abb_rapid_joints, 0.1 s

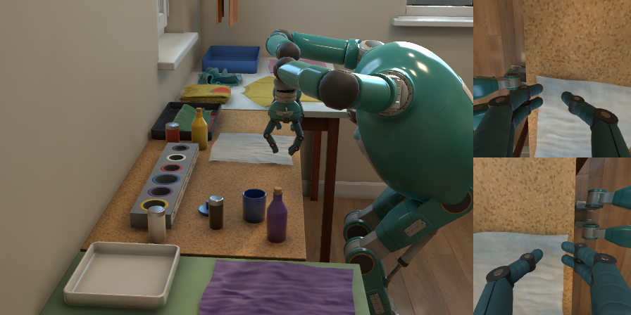R joints 125 35 -70 112 99 -94 -79, 373 48 48, 0 -1 -100, -100 -8 0, 28, tips 0 -23 146, 12 22 146, -12 22 146. L joints 121 99 -78 139 -75 84 72, 365 256 46, 1 -1 -100, 100 8 1, 28, tips 0 23 146, 12 -22 147, -12 -22 147. Torso joints 317. Base. Camera 259 1877 663, 14 -92 -37, -99 -15 0
T_ROB_R: MoveAbsJ [125.5,34.8,-70.4,111.6,98.8,-93.9,-79.4], vmax, fine, tool0;
T_ROB_R: g_MoveTo 27.9;
T_ROB_R: Set_thumb [0.0,-22.9,145.6];
T_ROB_R: Set_index [11.5,22.2,146.4];
T_ROB_R: Set_middle [-11.5,22.0,146.4];
T_ROB_L: MoveAbsJ [121.3,98.9,-78.0,139.5,-74.8,84.0,71.9], vmax, fine, tool0;
T_ROB_L: g_MoveTo 27.9;
T_ROB_L: Set_thumb [0.0,23.0,145.7];
T_ROB_L: Set_index [11.5,-22.2,146.9];
T_ROB_L: Set_middle [-11.5,-21.7,146.8];
Set_torso [316.5];
Set_base [0.0,0.0,0.0];

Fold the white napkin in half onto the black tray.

T_ROB_R: MoveAbsJ [125.0,34.3,-70.1,111.6,98.4,-94.1,-79.1], vmax, fine, tool0;
T_ROB_R: Set_thumb [0.0,-23.5,145.5];
T_ROB_R: Set_index [11.5,22.3,146.5];
T_ROB_R: Set_middle [-11.5,22.1,146.3];
T_ROB_L: MoveAbsJ [121.1,99.3,-78.2,139.7,-75.0,83.9,71.6], vmax, fine, tool0;
T_ROB_L: g_MoveTo 28.1;
T_ROB_L: Set_thumb [0.0,23.2,145.7];
T_ROB_L: Set_index [11.5,-22.3,147.0];
T_ROB_L: Set_middle [-11.5,-22.4,147.0];
Set_base [0.3,0.0,0.0];
